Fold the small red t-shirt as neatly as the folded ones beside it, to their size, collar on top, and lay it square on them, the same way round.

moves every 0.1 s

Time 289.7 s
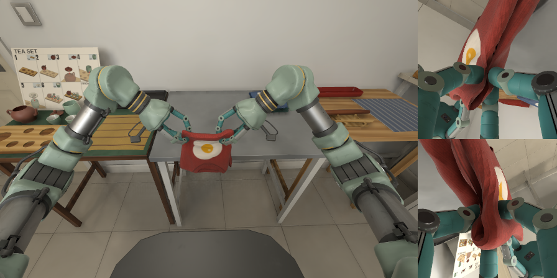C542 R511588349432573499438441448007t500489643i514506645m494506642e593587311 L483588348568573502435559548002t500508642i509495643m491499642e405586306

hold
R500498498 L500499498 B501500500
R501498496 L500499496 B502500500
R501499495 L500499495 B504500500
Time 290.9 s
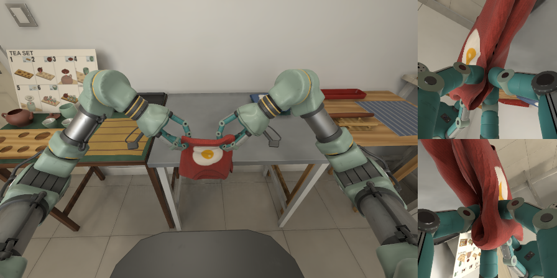C542 R510586344432573500438441449007t500489643i514506645m494506642e593587310 L482586344568573502435559549002t500508642i509495643m491499642e401586306

R501499481 L500499481 B514500500
R501499480 L500499480 B515500500
R501499478 L500499478 B516500500
R501498477 L500498478 B517500500
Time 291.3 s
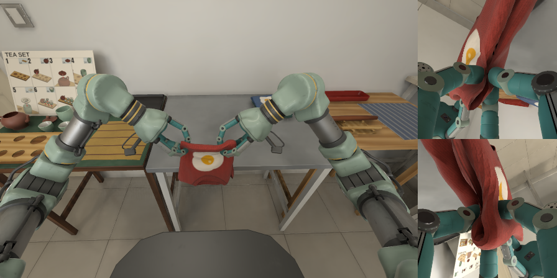C541 R512584340432573500438441448007t500489643i514506645m494506642e596587310 L484584339568573502435559548002t500508642i509495643m491499642e401586305

R501498477 L500499477 B517500500
R501498476e501508495 L500498476 B517500500
R501499476 L500499475 B518500500
R501499475 L501498475 B518500500
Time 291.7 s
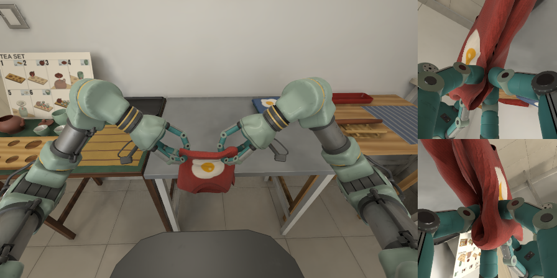C542 R514589332431573499438441448007t500489643i514506645m494506642e599594308 L485589331568573503435559548002t500508642i509495643m491499642e402592302

R501499476 L501499476 B519500500
R501499475 L501499476 B518500500
R501498475 L500499475 B519500500
R501498475 L500498475 B518500500
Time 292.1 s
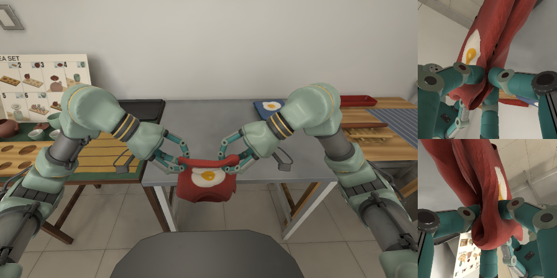C542 R513586325432573499438441448007t500489643i514506645m494506642e598593307 L484586325568573502435559548002t500508642i509495643m491499642e399591301

R501498475 L500498475 B518500500
R501499476 L500498476 B517500500
R501499476 L501499476 B517500500
R501499477 L501499477 B517500500
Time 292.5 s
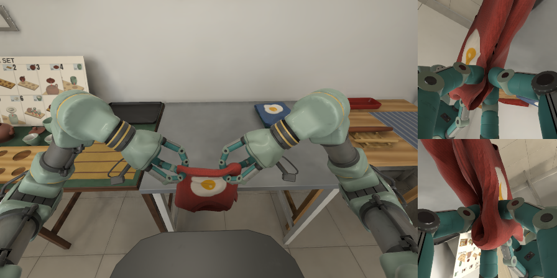C542 R513586320432573499438441448007t500489643i514506645m494506642e599594307 L485586319568573503435559548002t500508642i509495643m491499642e399592301

R501499478 L501499478 B516500500
R501499479 L500499479 B515500500
R501499480 L500498480 B514500500
R501498480 L500498480 B514500500
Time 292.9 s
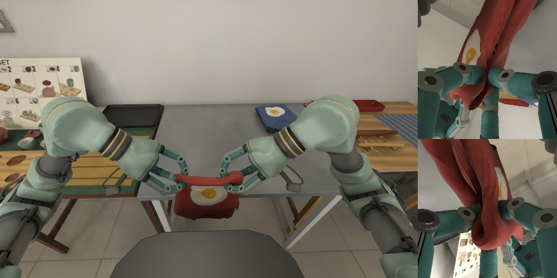C542 R512586311432573499438441448007t500489643i514506645m494506642e598594304 L484585310568573502435559548002t500508642i509495643m491499642e397593298

R501498482 L500498482 B513500500
R500498484 L500499484 B512500500
R500499485 L500499485 B510500500
R500499486 L500499486 B509500500
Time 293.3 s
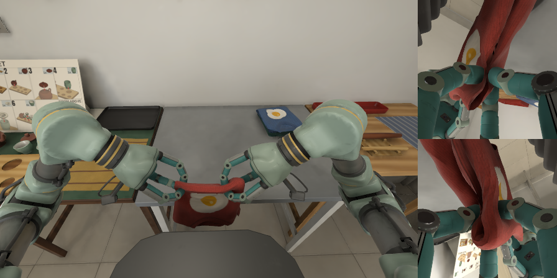C542 R509591307432573498439441448007t500489643i514506645m494506642e595601306 L481591306568573503434559547002t500508642i509495643m491499642e395599298

R501499487 L500499487 B507500500
R501498489 L500498489e502505500 B506500500
R501498492 L500498491 B505500500
R501498493 L500498493 B504500500
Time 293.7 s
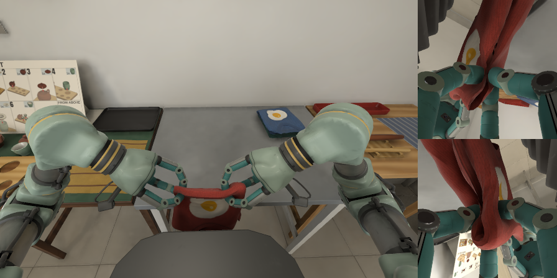C542 R512581303432573500438441449007t500489643i514506645m494506642e597591303 L484581302568573502435559549002t500508642i509495643m491499642e398590299

B503500500
hold
hold
R500499498
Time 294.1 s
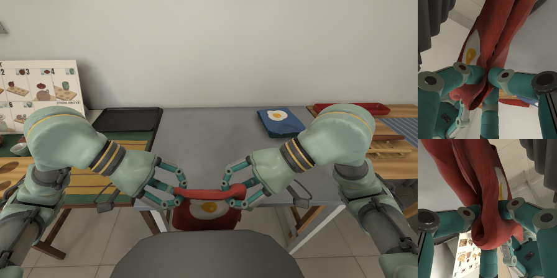C542 R512581302432573500438441449007t500489643i514506645m494506642e597591303 L484581301568573501435559549002t500508642i509495643m491499642e398590299

hold
L500499499
hold
hold
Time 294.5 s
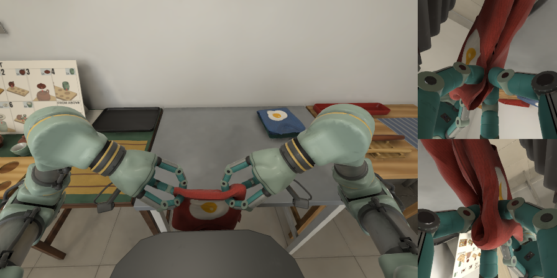C542 R512581302432573500438441449007t500489643i514506645m494506642e597591303 L484581302568573501435559549002t500508642i509495643m491499642e398590299

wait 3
Le490491498
Le480481496
Le472471494
Le469466492
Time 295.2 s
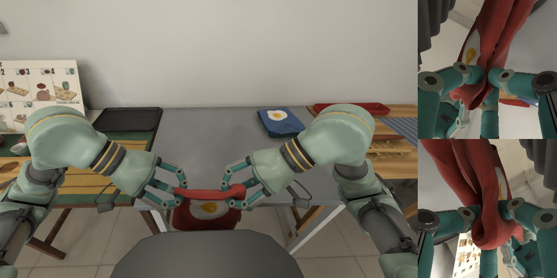C542 R512581302432573500438441449007t500489643i514506645m494506642e597591303 L484581302568574501435559549002t500508642i509495643m491499642e394586298

Le469463491
Le471461491
Le473460491
Le476461491
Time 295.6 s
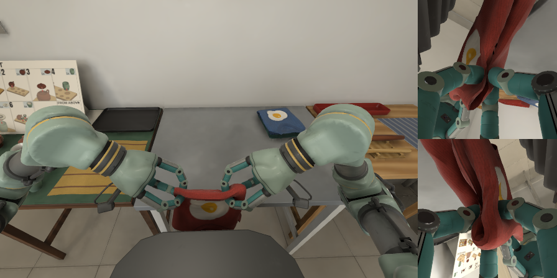C542 R512581302432573500438441449007t500489643i514506645m494506642e597592303 L484581302568574501435558549002t500508642i509495643m491499642e385575296

hold
hold
hold
hold
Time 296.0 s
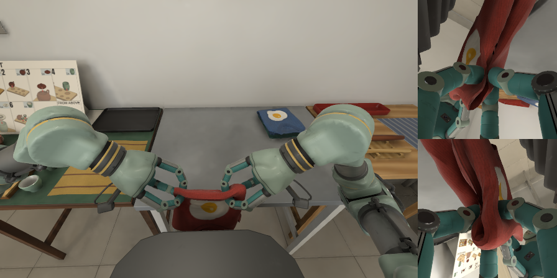C542 R512582302432573500438441449007t500489643i514506645m494506642e597592303 L484582302568573501435559549002t500508642i509495643m491499642e381568295

hold
hold
Re511491499
Re521481498 Le499497499
Re530472496
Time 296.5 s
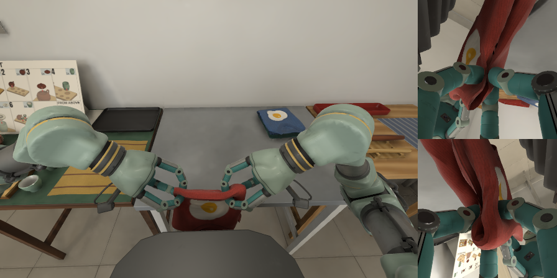C542 R512582302432573500437441449007t500489643i514506645m494506642e599590303 L484581302568573501435559549002t500508642i509495643m491499642e381568295

Re531467495
Re531464494
Re530462493
Re528460493
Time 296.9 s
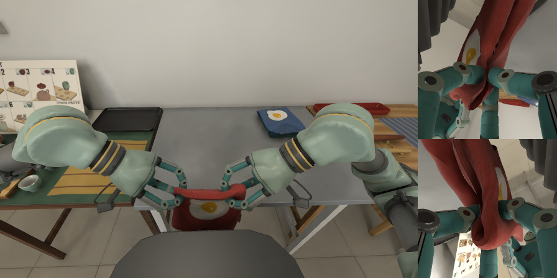C542 R512581302432573500437441449007t500489643i514506645m494506642e608579302 L484581302568573501435559549002t500508642i509495643m491499642e381567295

Re525461493
hold
hold
hold
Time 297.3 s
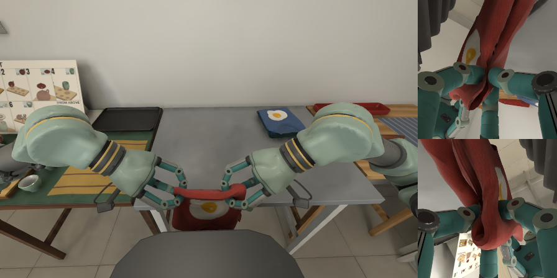C542 R512581302432573500437441449007t500489643i514506645m494506642e614569300 L484581302568573501435559549002t500508642i509495643m491499642e381567295

hold
hold
R500502499498500500500 L500502499498500500500
R500505499495500500500 L500505499495500500500
R501508499493500500500 L501508499493500500500
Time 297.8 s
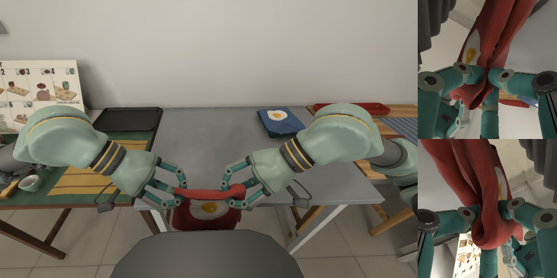C542 R512592301432573498438440449007t500489643i514506645m494506642e615579300 L484592300568573501435560547002t500508642i509495643m491499642e381577292

R501509500491500500500 L501508500492500500500
R502508500491500500500 L501508500492500499500
R502508500491500499500e502504497 L501508500492500499500
R502507500492500499500 L501507500492500499500
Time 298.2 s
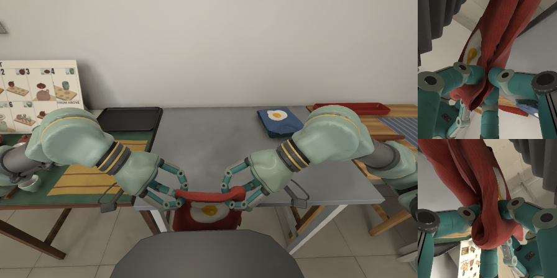C542 R512595301432572491438436455007t500489643i514506645m494506642e615582299 L484595300568573495435564542002t500508643i509495643m491499642e381580291

R502506500492500499500 L501506500492500500500
R502505501492499500500 L502506501492500500500
R503505502491499500500m523484480 L503505502491500500500
R505505504491500500500 L504505504491500500500
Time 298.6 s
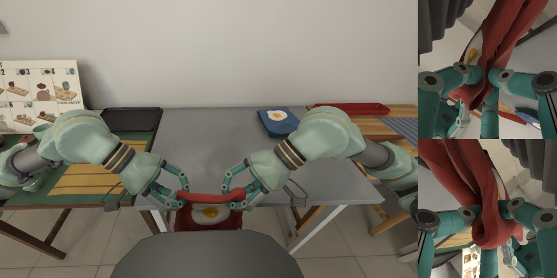C542 R513587302432572485437433461007t500489643i514506645m494506642e615573298 L485587302568572488436567537002t500508643i509495643m491499642e382573294

R506505505491500500500 L505504506491500500500
R507504507491500500500t500519488 L506504507491500500500
R508503508491500500500 L507504508491500500500
R508503509491500500500 L508504509491500500500
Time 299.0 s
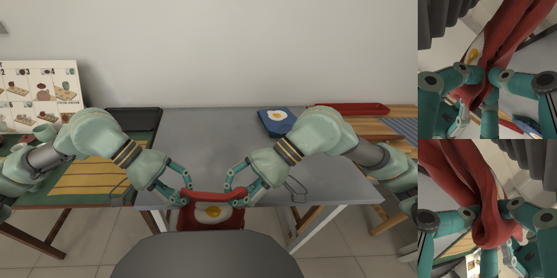C542 R515589304432570478437429468007t500489643i514505645m495506642e616575297 L486589304568570481436571530002t500508643i509495643m491499642e385574296

R508503510491500500500 L508503510491500500500
R508504511492500500500 L508503511492500500500
R508504511491500500500 L507503511492500499500
R507504511492500500500 L506504511492500499500
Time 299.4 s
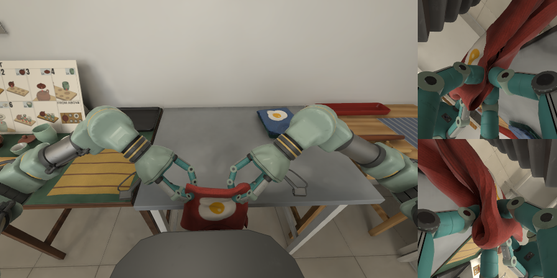C542 R517590308432568472437426474007t500489643i514505645m495506642e616575296 L489590307568568474436573524002t500508643i509495643m492499642e388576299

R506504511491500499500 L505505510491500499500t500481488
R504505511491500499500 L504505511490500500500
R503505511490500499500 L503506511490500500500
R502506511489500500500 L502506512490500500500i473516478
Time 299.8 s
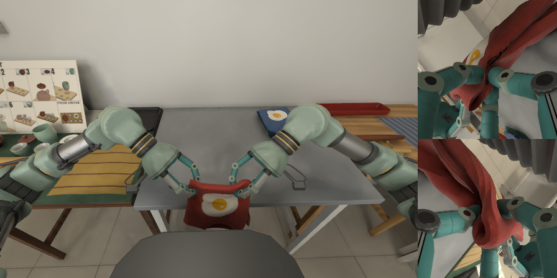C542 R519592311432565465437425482007t500489642i515505645m495506642e615576297 L491592311569565467436576516002t500508643i509495643m492499642e391578300

R501507512489500500500 L501507512489500500500m527512479
R501508513489500500500 L500508513489500500500
R501508514489500500500 L500508514489499500500
R500508514489500500500 L500508514489500500500
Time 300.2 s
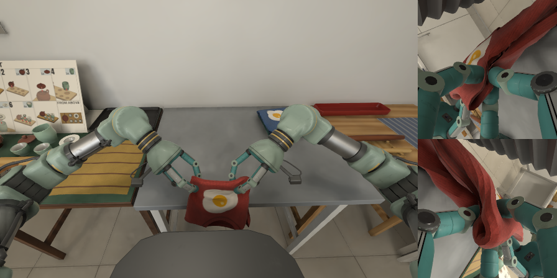C542 R519594315432560458437423491007t500490642i515505645m495506642e613578298 L491594314569560460437577507002t500508643i509495643m492499642e394579302

R500508514489500500500 L499508514489500500500t500481487
R499508514489500499500 L499508514489500500500
R500508514489500499500 L499508514490500499500
R499507514490500499500 L499507514490500499500
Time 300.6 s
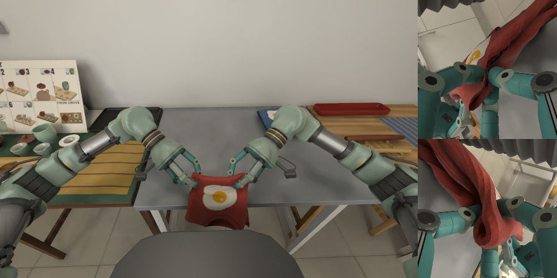C542 R519597319433555451437422500007t500490642i515505645m495506642e609579301 L491597319569555453437577498002t500508643i509495643m492499642e397580303

R500507513490500500500 L499507513490499500500
R500506513491500500500 L499506513491500500500
R500505512492500500500 L500505512492500500500
R500505512493500500500 L500505512492500500500
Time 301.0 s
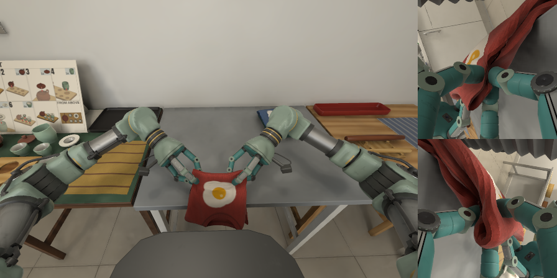C542 R519599323433550445437423508007t500490642i515505646m495507642e605579304 L491599323569550448437577490002t500508643i509495643m492499642e400581305

R500504512493500500500 L500505512493500500500
R500504512493500500500 L499505512493500500500
R500504511493500499500 L499504511493500500500
R499504511493500499500 L499504511493500500500
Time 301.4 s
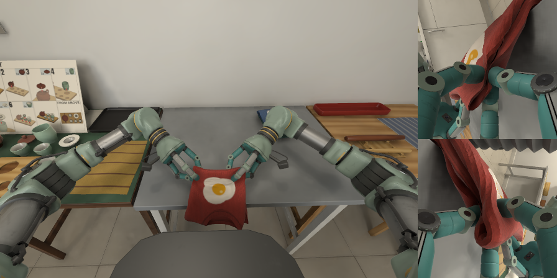C542 R519601327433545442437424514007t500490642i515505646m496507642e602579306 L491601327569546444437576484002t500508643i509495644m492499642e404581307

R499504511494500499500i467485474 L499504511493500500500
R500504511493500500500 L499504511494499500500
R500503511494500500500 L499503511494499500500
R500503510493500500500 L499503510493500500500
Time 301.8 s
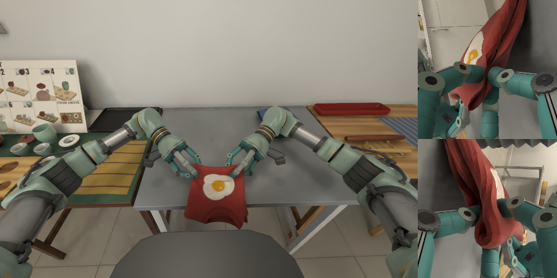C542 R519602331433541438436425519007t500490642i515505646m496507642e598579308 L491602330569542441437575479002t500508643i509495644m492499642e407581309

R499502509494500500500 L499502510493500500500
R499501507
R500500503497500500500
hold
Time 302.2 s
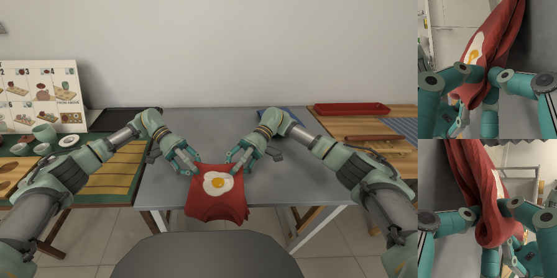C542 R519603334433538436436426523007t500490642i515505646m496507642e595579310 L491603333569538439437573474002t500508643i509495644m492499642e410580310

hold
hold
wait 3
R500499501499501500500 L499500501499500500500
R500499502 L499500502498500500500
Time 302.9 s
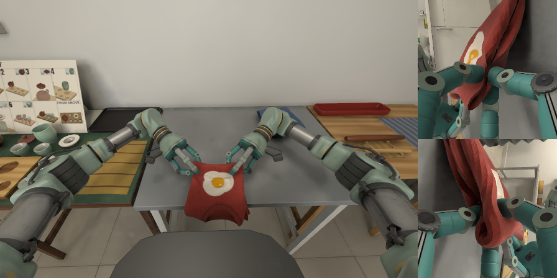C542 R519603334433537436436427524007t500490642i515505646m496507642e595579311 L491603333569538438437573474002t500508643i509495644m492499642e410580311

R500499504497500500500 L499501503497500500500
R500499504497500500500 L500500504497500500500
R500499504497500500500 L500500504497500500500
R500499503497500500500t500517490i468485476m520484482 L500500504497500500500t500483489i475514480m524510482
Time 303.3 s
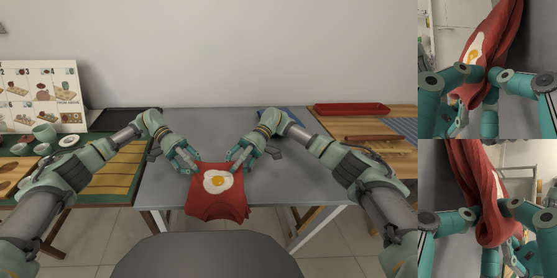C542 R519603335433535435436428527007t500490642i515505646m496507642e593578311 L491604335569536437437572472002t500508643i509495644m492499642e412580312

Rt500515492i471487479m518485485 L499499502t500488493i481511487m518507489
Rt500513493i472488481m516486487 Lt500490494i483509489m516505491
Rt500508496i478491487m510490492 Lt500495497i489506493m510502495
R500497499t500497501i492499496m497498500 L500497498t500505501i500499500m499495501
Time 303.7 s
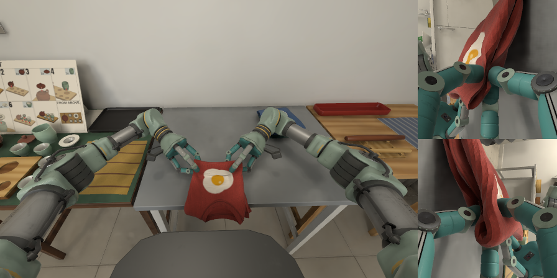C542 R519603336433534434436428528008t500489643i515505646m495507642e592578312 L490604336569535437437572470003t500509643i510495644m491499643e413580312

Rt500489504i502505500m487503504 Lt500512503i508495503m491491504
Rt500489504i504506501m486505505 Lt500513503i510494503m489490504
Rt500490503i505506501m487506504 Li510494502m489491503
Rt500495501m493504502 Lt500504501i505497501m495496501
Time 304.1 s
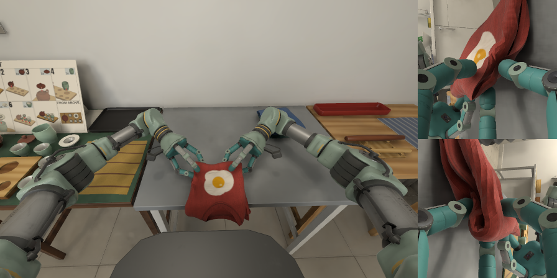C542 R519603336433534434436428528029t500477647i519511647m480511647e592578312 L491603335569535437437572470028t500522646i519489647m481489647e413580312

Rt500499500i501501500m498501500 Li501500500m499499500
Rt500498500i503501500m498502500 Lt500504500i503499500m497499500
hold
Rm498501500 L499498499t500503500
Li501499500m499499500
Rt500499500
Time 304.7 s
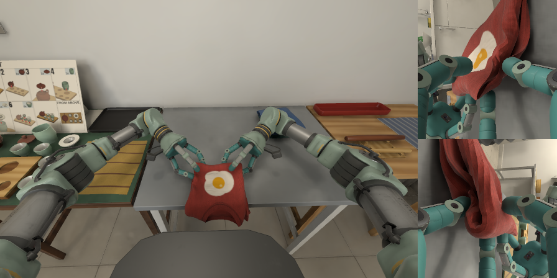C542 R519603336433534434436428528035t500474647i522513647m477513647e592578312 L490603336569535437437572470036t500526647i523487647m477487647e413579312

R500497499
Ri501501500m499501500 L500497499t500501500i501499500m499499500
R500496499
R500497499t500499500i501501500 L499497499
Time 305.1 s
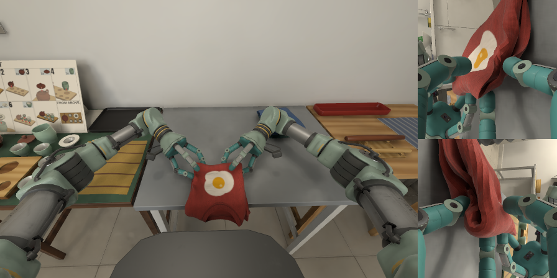C542 R519603336433534434436428528037t500474647i523513647m477513647e592578312 L490603336569535437437572470037t500527647i523487647m477487647e413579312

R501497499 L499497499
R501498500 L498497500
R502498501501500500500 L498498500501500500500
R501498501503500500500 L498498501503500500500
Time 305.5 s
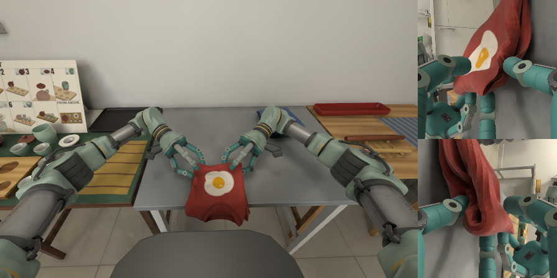C542 R519602337433535435436428527038t500473647i523514647m476513647e592577312 L490602336569535437437572471038t500527647i524486647m476486647e413579312

R502498502504500500500 L498499502504500500500
R502499503505500500500 L497499503505500500500
R503499505505500500500 L497499505505500500500
R503500506505500500500 L496500506505500500500
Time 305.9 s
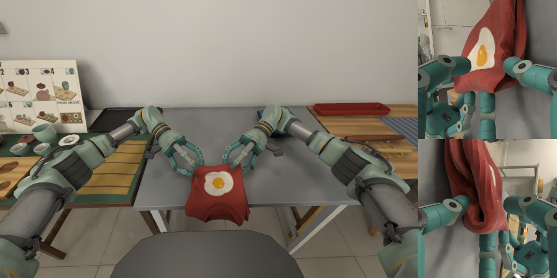C542 R520603338433538436436427524038t500473647i523514647m476513647e592576313 L489603338569538439437573474038t500527647i524486647m476486647e413578313

R503500507505500500500 L496500507505500500500
R503500507505500500500 L496500507505500500500
R503500508505500500500 L495499508505500500500
R504500508505500500500 L495499508505500500500
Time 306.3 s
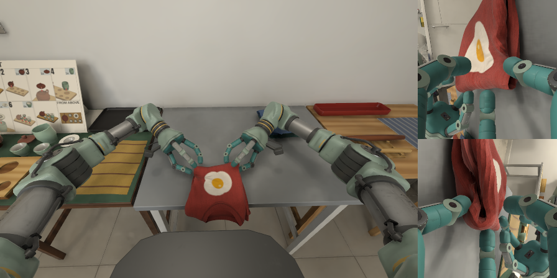C542 R521603341433541438436425520038t500473647i523514647m476513647e592575313 L488603340569541441437575478038t500527647i524486647m476486647e413576313

R504499508505500500500 L495499508505500500500
R504499508505500500500 L495500508505500500500
R504498508506500500500 L495499508505500500500
R504498508506500500500 L495499507506500500500
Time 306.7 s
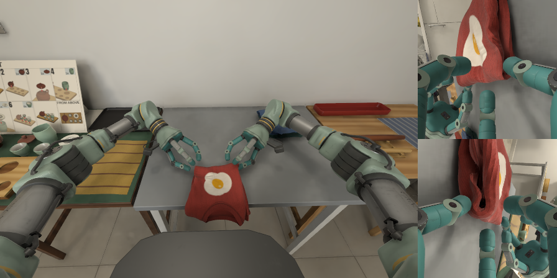C542 R523603344433544441436424516038t500473647i523514647m476513647e591573314 L486603343569544443437576482038t500527647i524486647m476486647e413574314

R505497508508500500500 L495497507508500501500
R505495507510500500500 L495495507510500501500
R505493507512500500500 L494492507512500501500
R505490507513500500500 L494490507512500500500
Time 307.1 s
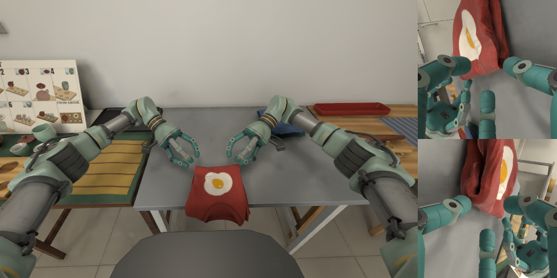C542 R524602347433550445436423508038t500473647i523514647m476513647e592571314 L485603346569550447437577490038t500527647i524486647m476486647e412572314

R505488507512500500500 L493489507513500500500
R506487507512500500500 L494487507513500500500
R506487507512500500500 L493486507513500500500
R506486507512500500500 L493486506512500500500
